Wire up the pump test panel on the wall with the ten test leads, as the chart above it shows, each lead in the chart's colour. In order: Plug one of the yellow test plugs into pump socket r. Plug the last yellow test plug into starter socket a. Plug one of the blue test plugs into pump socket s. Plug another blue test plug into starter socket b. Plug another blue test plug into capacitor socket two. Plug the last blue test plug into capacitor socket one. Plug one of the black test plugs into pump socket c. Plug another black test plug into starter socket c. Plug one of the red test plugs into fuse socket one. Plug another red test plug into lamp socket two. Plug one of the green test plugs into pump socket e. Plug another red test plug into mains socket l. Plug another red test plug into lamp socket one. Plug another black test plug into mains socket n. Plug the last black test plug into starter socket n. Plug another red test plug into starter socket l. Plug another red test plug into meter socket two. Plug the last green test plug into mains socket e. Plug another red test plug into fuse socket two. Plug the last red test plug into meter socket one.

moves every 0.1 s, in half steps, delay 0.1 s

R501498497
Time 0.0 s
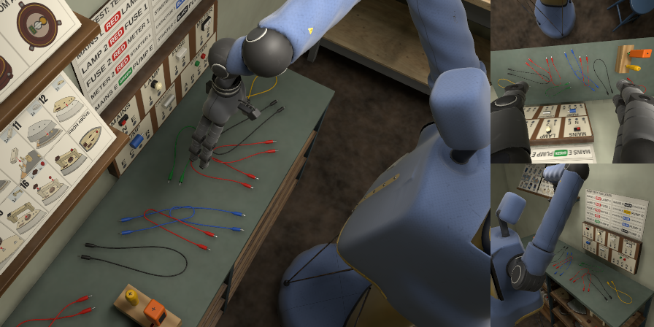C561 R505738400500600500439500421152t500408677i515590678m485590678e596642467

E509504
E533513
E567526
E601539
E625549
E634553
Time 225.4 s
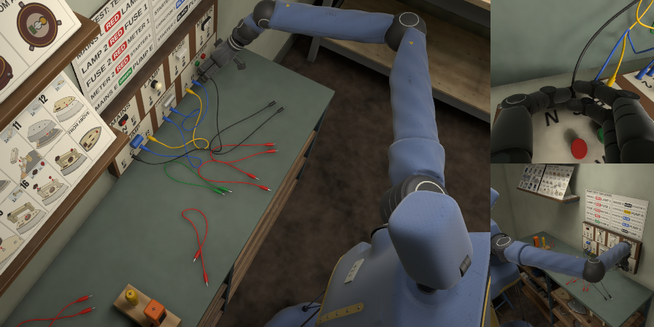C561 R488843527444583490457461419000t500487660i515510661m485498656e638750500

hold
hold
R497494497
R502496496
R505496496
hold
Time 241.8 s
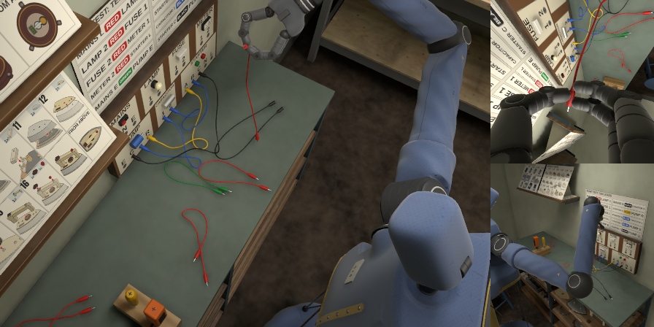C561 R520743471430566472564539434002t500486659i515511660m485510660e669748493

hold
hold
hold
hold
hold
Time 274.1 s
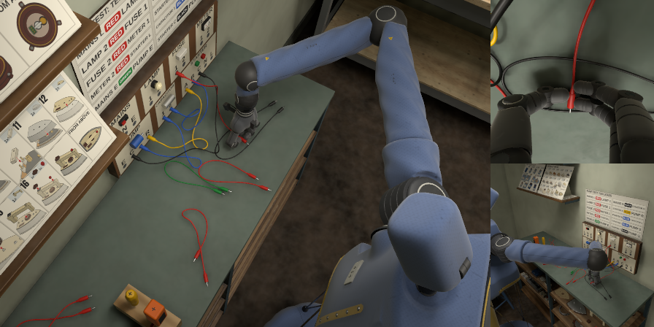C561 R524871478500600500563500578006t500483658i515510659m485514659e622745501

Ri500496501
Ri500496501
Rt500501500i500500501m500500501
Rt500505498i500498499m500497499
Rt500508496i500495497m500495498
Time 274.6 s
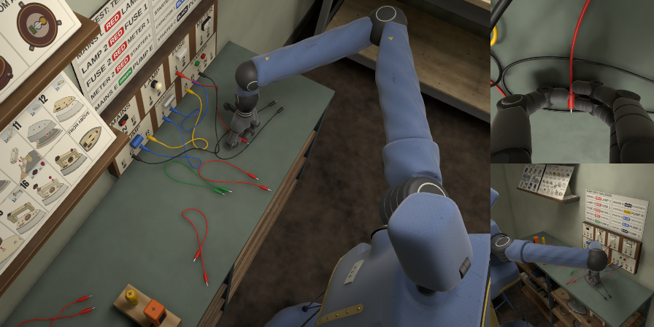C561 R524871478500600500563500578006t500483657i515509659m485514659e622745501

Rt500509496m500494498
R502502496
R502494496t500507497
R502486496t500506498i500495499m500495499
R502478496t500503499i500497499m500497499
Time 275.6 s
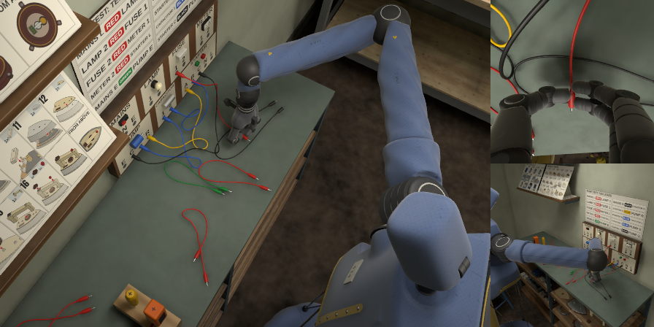C561 R524865478500600500563501578002t500486658i515508660m485513660e624743501

R500498497t500506498
Rm500495498
R500486497500502500500t500507497i500494497m500494498e503492500
R499468496500506500500t500507496m500493497
R496452493501516502500i500493497
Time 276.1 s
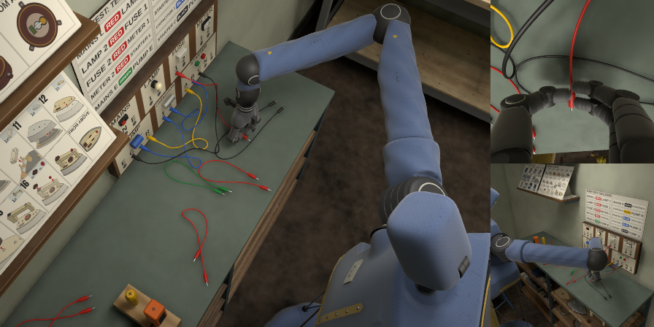C561 R524862478500600499564501577001t500487658i515508660m485513660e624742501

R491448489500530503500
R487450488500542503500t500508495i500493496
R481454485500552503500t500509495i500492496m500492496
R481454482498560504500t500510494i500491495m500491496e493490498
R480454480498566504500t500511494e497486500
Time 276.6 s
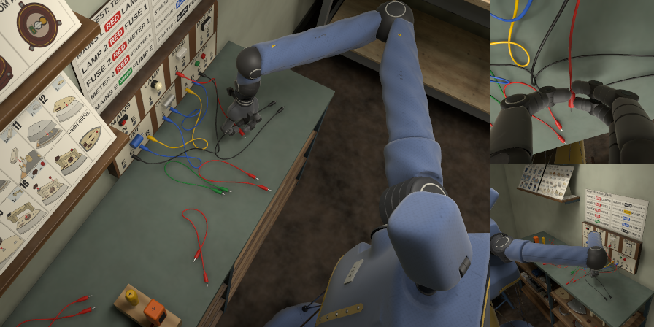C561 R520850475496600500589503545001t500486659i515507660m485513660e625739500

R477454480497570505500m500490495e497488500
R476454479497572505500i500491495e494490500
R476452479495572507500e497494500
R477452477494572508500e503496500
R479452479494572508500e503492500
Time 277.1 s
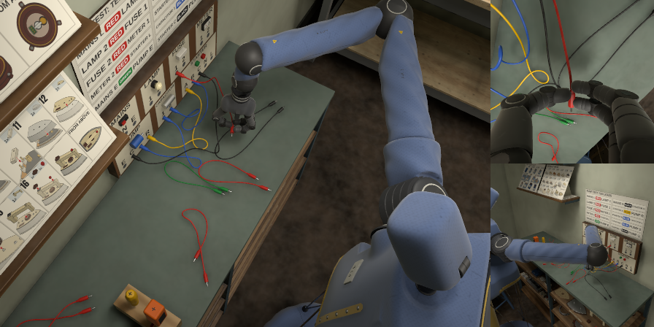C561 R514838470490600501598510481001t500487659i515507660m485512660e623736500

R479452479495572510500e499490498
R477452477494572508500e497488500
R476452479492572509500e490490498
R476452479491572508500e487486498
R477454477491570508500e487484498
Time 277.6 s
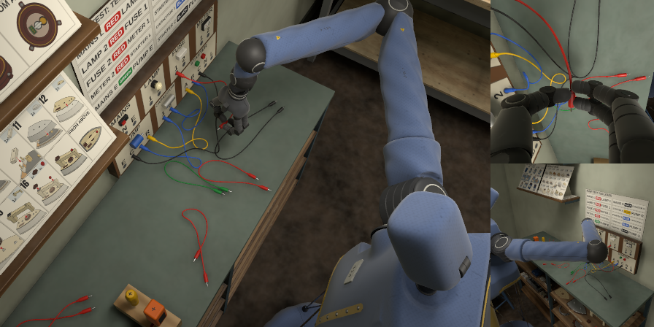C561 R507826465484599504563513424001t500487659i515507660m485512660e621732499

R476452479491570508500
R476452479490570506500e478468493
R477454477490572506500e475444487
R477452477491572505500e476422481
R475450477490572506500e474430480
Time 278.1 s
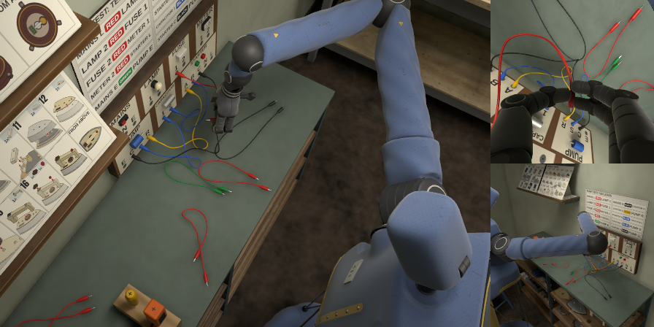C561 R501814460481598507503508400001t500487659i515507660m485512660e614719497

R471450482490572506500e473450484
R458454494490566506500e463470487
R434456510490560506500e449458481
R416468525494542505500e441450475
R411482538500520503500e438466477
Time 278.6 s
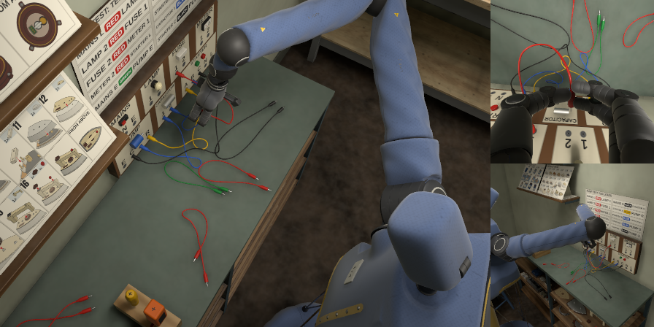C561 R486803461481598510449499414001t500487659i515507660m485512660e602705491

R421502540e444492488
R434518537501500502500e452508494
R450526528e463514497
R465528520
R475524514
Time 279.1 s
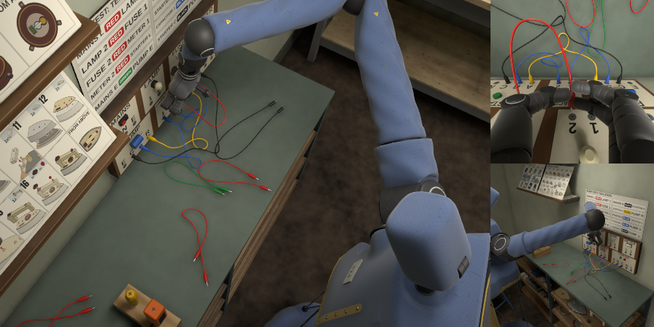C561 R469808470481598511447499415000t500487659i515507660m485512660e589704488

R484518506
R491508502t500510494m500491496
R497502500t500508495i500493496m500493496
R502498499
hold
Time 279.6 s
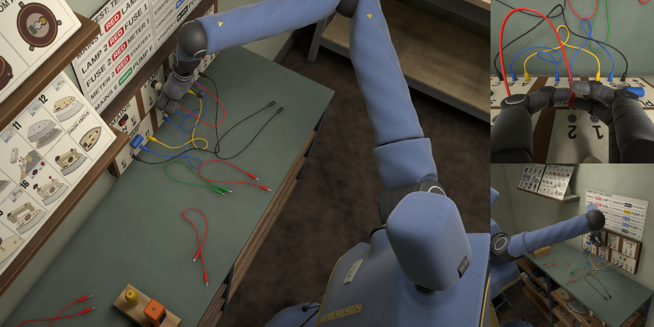C561 R467811471481598511447499415001t500486659i515507660m485512660e587706488

hold
hold
R495494497
R489490499
R486492502
R487494503
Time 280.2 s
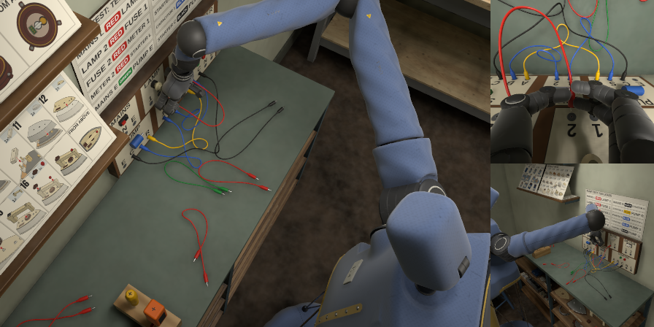C561 R465810472481597511447499415001t500486659i515507660m485512660e585706487

R490498504
R491498502
R496498501
R497496500
hold
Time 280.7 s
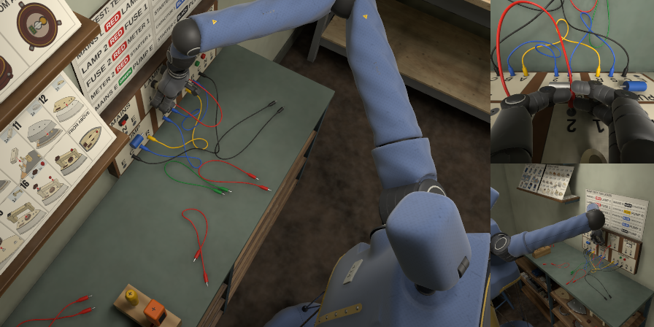C561 R463811473481598511447499415001t500486659i515507660m485512660e583706487

R499498498
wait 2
Rt500509494i500492495m500492496
Rt500510494i500491495m500491496
R500496497
R500494497501500502500t500509495i500492496m500492497
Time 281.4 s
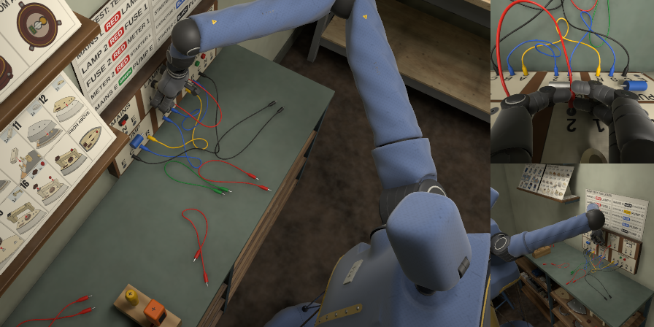C561 R462811473481597511447499415001t500487659i515507660m485512660e583706487

R499492498503498503500t500508496i500493497m500493497
R499488498504496507500t500507496i500494497
R499486498505492509500m500494497
R496486498506492510500t500507496i500495497e518500505
R494486500508492509500
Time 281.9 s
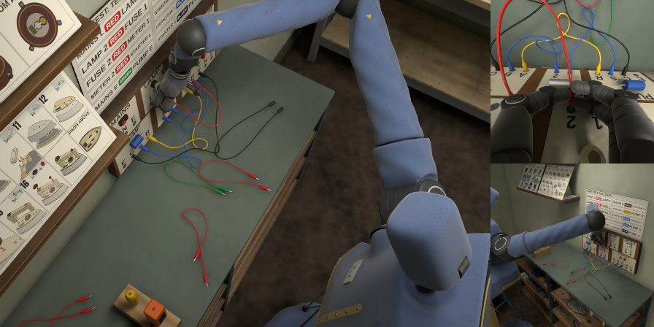C561 R462810474475596513451499413001t500486660i515507660m485513661e587706488

R493486498505494506500t500507496
R492490499501496504500t500507496
R492492499
R496492498m500496498
R496492498501500502500i500496498
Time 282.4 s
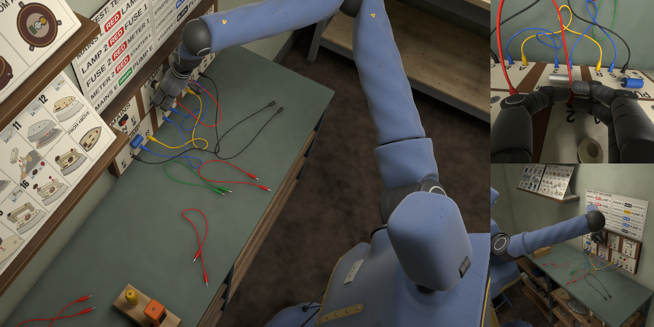C561 R461808474471595514453499411001t500485661i515506660m485511660e589706488

R495492497
hold
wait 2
R493494498t500512492i500492496m500493496
Rt500518488i500488493m500488493
R490492498501498502500t500521485i500485491m500485491
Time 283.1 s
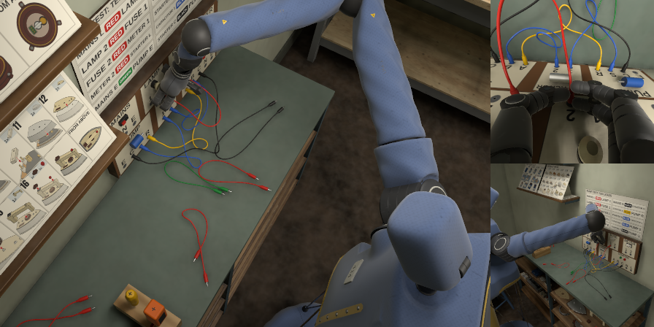C561 R461808474471595515453500412001t500485661i515506660m485511660e588706488

R487490498503498503500
R486488499502500506500i500485491
R484488500504500507500t500522484i500485491m500485491
R484488500505498509500
R482488500505498512500
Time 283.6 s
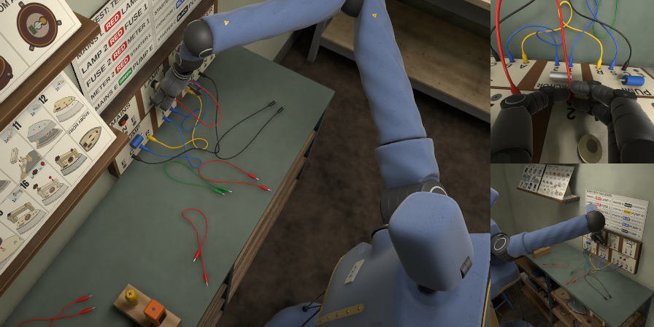C561 R461807474468593517453500412000t500485661i515505659m485510660e590706489

R480490501505498512500
R479492500505498512500e512524511
R477494501506498510500t500523484i500483491m500496499e509532513
R476494503505498509500e508530512
Re507520508
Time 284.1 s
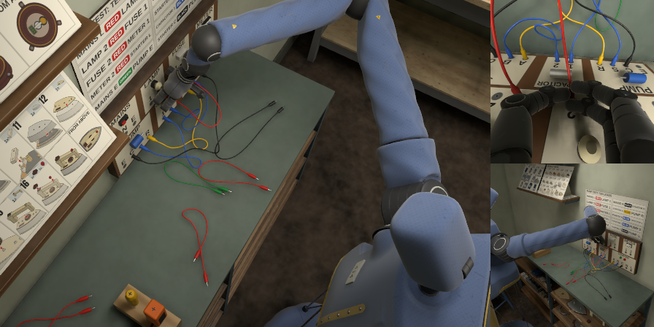C561 R461808475462590521452500412000t500485661i515506659m485499654e593711491

R477492501501496504500
hold
hold
R482490497
R492488491
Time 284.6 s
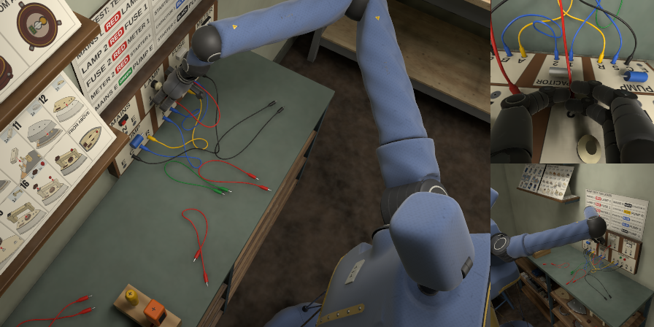C561 R460808475461589521453500412000t500485661i515506660m485499655e593712491

R491486492501496504500
R491484492502496506500
R489486494t500524483i500482490m500495497
R486488496502498506500
R486492496502498506500
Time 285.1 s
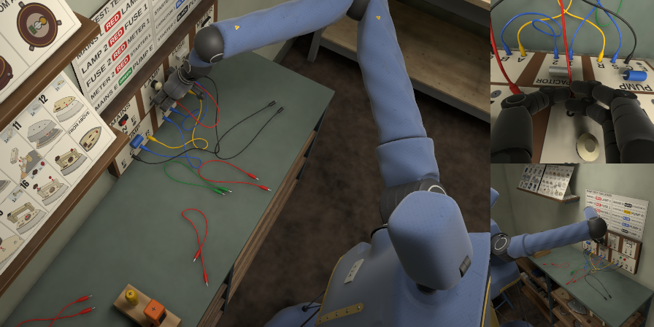C561 R460807475459588522452500412000t500485662i515506660m485498655e595713492

R486494496502496506500
R485498498
R485500498
hold
hold
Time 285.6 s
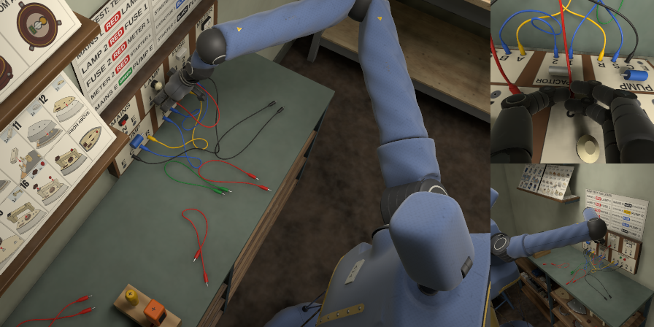C561 R460808475457587523453500412000t500485661i515506660m485498655e595714492

R495496497
R503496497
R505496496
R503496495501498502500
hold
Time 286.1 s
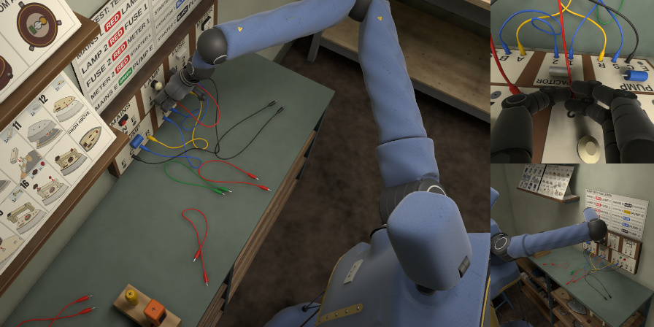C561 R460808475456587523453500412000t500486662i515506660m485498655e597714493

hold
hold
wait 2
Rt500516488i500490493m500501499
Rt500502494i500504498m500513503
Rt500492498i500513499m500518504
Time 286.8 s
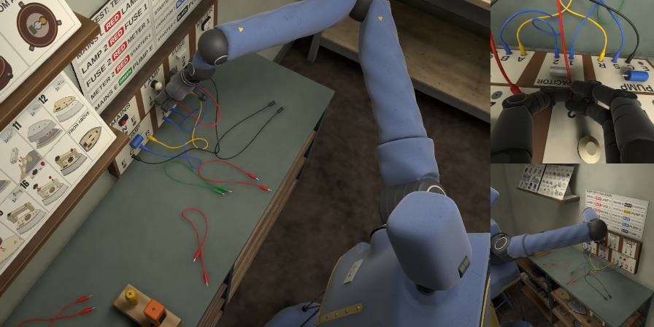C561 R460808475456587523453500412000t500487661i515507660m485502655e597714493

Rt500489499i500515500
R500494494500498500500t500489500i500515501m500513503
Rt500495500i500507501
Rt500499499i500501500
hold
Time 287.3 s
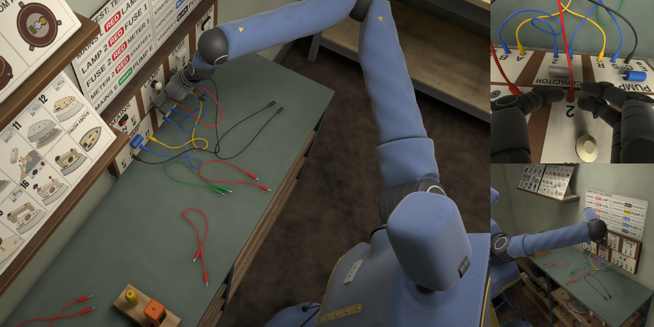C561 R460807474456587523454500411023t500476659i515523660m485521660e597714493

Rt500501500
hold
hold
hold
hold
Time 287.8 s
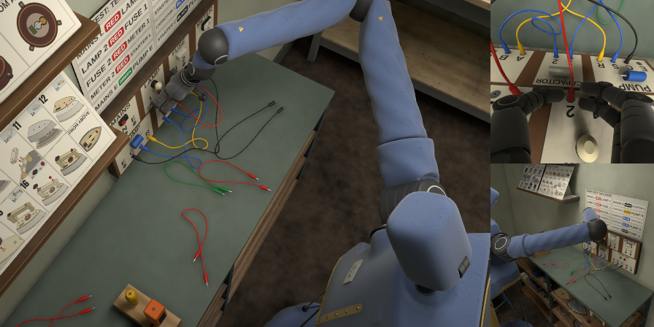C561 R460807474456587523454500411022t500477659i515522660m485521660e597714493

hold
hold
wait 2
R503494497
R512482492
R524466485
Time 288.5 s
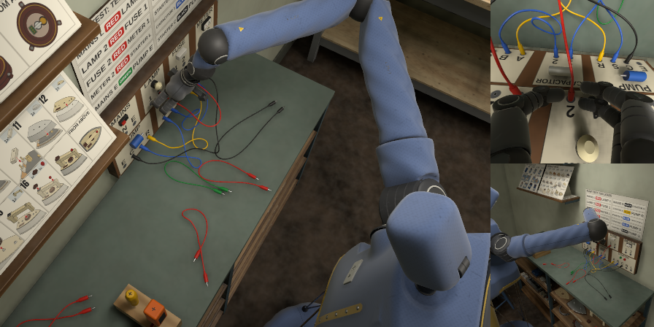C561 R460807474456587523454500411022t500477659i515522660m485521660e598714493

R539456474e530486501
R550456467502498499500
R560466459503486495500
R564484455508470488500
R554506456513454481500e524502503
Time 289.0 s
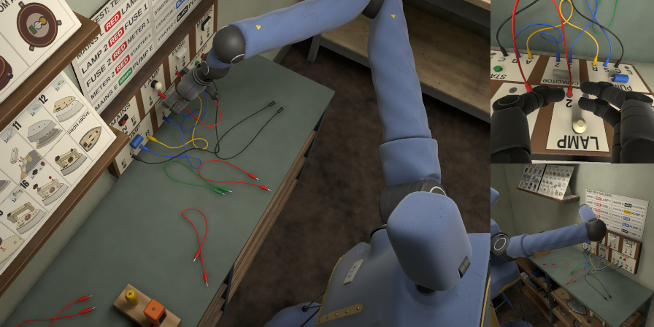C561 R473798467456587521460502408022t500477659i515522660m485521660e608712494

R540524457518440479500e507500499
R528536459520434477500e497504500
R525538462521434479500e497508503
R527538464521434482500e497510503
R528538465520434483500e497512503
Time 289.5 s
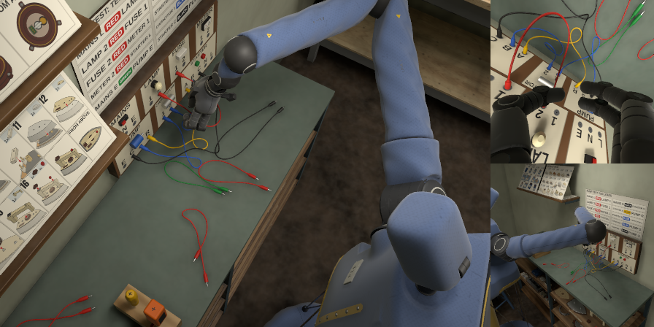C561 R482806457462592515516522404022t500477659i515522660m485521660e608711494

R528538465517436483500e497510503
R527538464517438483500e491506502
R525538462517438486500e490506501
R525538462517436486500e491508502
R527540461514434485500e491510502
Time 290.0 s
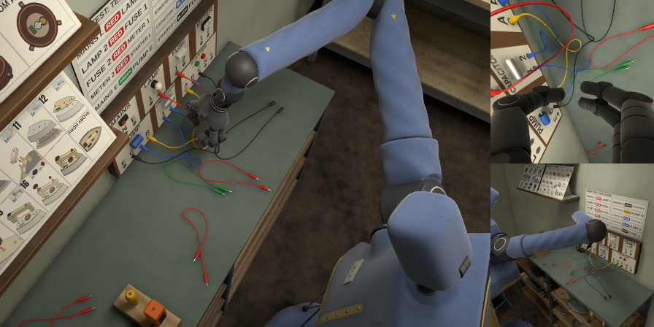C561 R489817448469595510570529435022t500477659i515522660m485521660e605712494

R527538464512434487500e490510501
R527540464511432485500
R525538462511432485500
R525540462510430484500e476532505
R525540462510430484500e474532507
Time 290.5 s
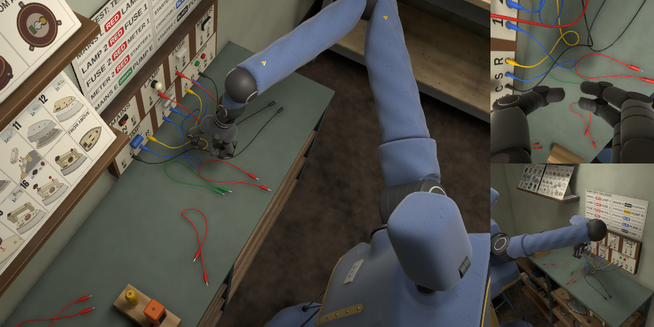C561 R496828438478598504597522492022t500477659i515522660m485521660e599715493

R527540464508430485500
R525538462508430488500
R525538462508428488500
R525538462505428488500e465504493
R525538465504434489500e467502492
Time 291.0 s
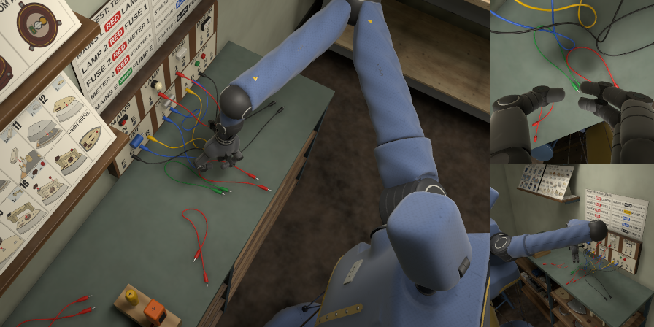C561 R503840429490599501583508555022t500477659i515522660m485521660e589717492

R522536470502442490500
R519534473501450492500
R516536476501456492500
R513538481502468493500
R508538488502480496500e480532501
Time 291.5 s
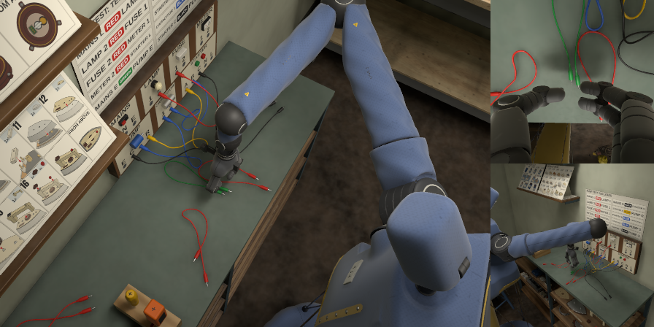C561 R508850422499600500548501588022t500477659i515522660m485521660e579720490

R505532493502490499500e494542508
R503520495500496500500e505538512
R502508496e508522509
Re507508505
hold
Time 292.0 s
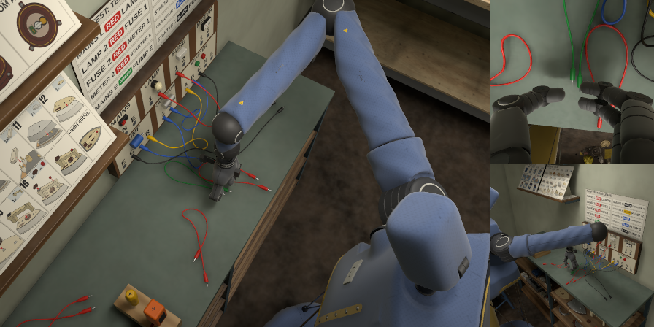C561 R509857421500600500542500591022t500477659i515522660m485521660e578726491

hold
hold
R491510502
R484524506
R478532506500498500500
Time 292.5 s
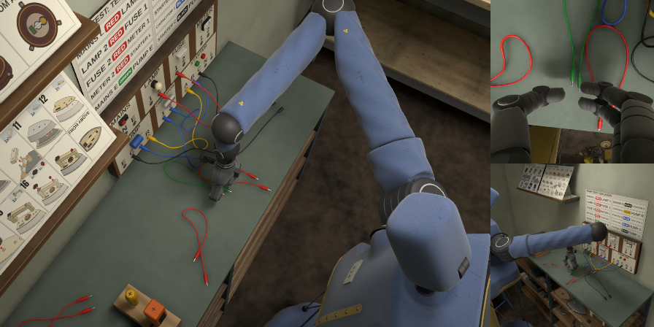C561 R508858422500600500542500591022t500477659i515522660m485521660e576727491

R477534504
R480534501501498502500
R486532499
R489526491
R491520481
